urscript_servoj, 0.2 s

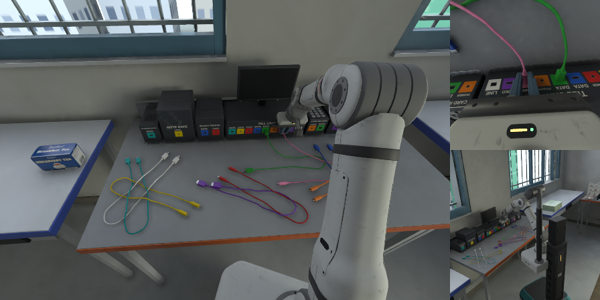R joints -9 34 92 8 33 -18, 702 121 50, 33 13 -94, -36 93 1, 11. Torso joints 391. Base. Head 17 46. Camera 0 174 603, 67 21 -72, 30 -95 0
servoj([-0.1591, 0.6012, 1.6090, 0.1420, 0.5838, -0.3130])
rq_move(230)
set_torso([0.391])
set_base([0.000, 0.000, 0.0000])
set_head([0.3040, 0.7999])

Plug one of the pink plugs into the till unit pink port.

servoj([-0.1579, 0.5954, 1.6240, 0.1552, 0.5559, -0.3265])
rq_move(196)
set_base([0.000, 0.000, 0.0001])
